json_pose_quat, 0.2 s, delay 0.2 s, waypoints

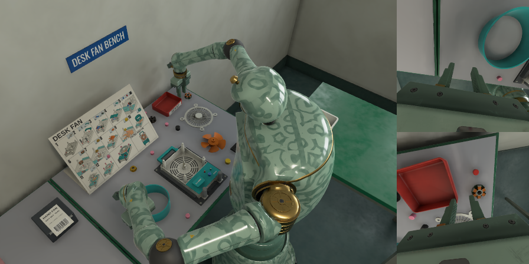R 354 -639 61, -2 0 -100, -59 -81 1, 30. L 483 124 110, 0 1 -100, -70 -72 0, 40. Base. Camera 284 650 1231, -1 -65 -76, -100 2 0
{"right": {"position": [0.354, -0.639, 0.061], "rotation": [0.002, 0.950, -0.312, -0.008], "gripper": 0.030}, "left": {"position": [0.483, 0.124, 0.110], "rotation": [0.003, -0.927, 0.376, 0.002], "gripper": 0.040}, "base": [0.000, 0.000, 0.000]}

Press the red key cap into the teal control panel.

{"right": {"position": [0.361, -0.705, 0.047], "rotation": [0.005, 0.938, -0.347, -0.008]}, "left": {"position": [0.483, 0.124, 0.109]}, "base": [0.000, -0.001, 0.001]}
